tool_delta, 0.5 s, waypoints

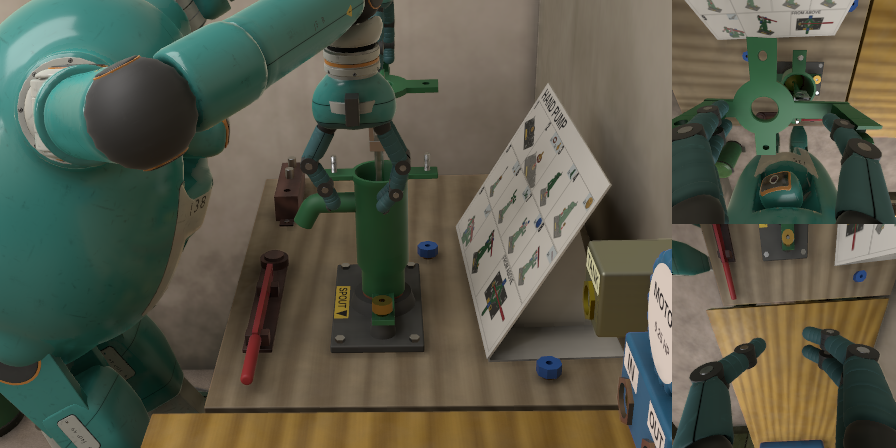R 6 462 1020, 1 100 0, 100 -1 -5, 40, tips 0 -29 146, 12 28 146, -12 28 146. L 41 395 1292, 0 100 0, -9 0 -100, 105, tips 0 54 150, 12 -68 147, -12 -68 147. Base. Camera 757, -2 44 90, 100 4 0

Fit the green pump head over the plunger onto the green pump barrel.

R500499500500500500501t500500500i500501500m500501500 L500509507499501495521t500547478i500459474m500461476 B500500500
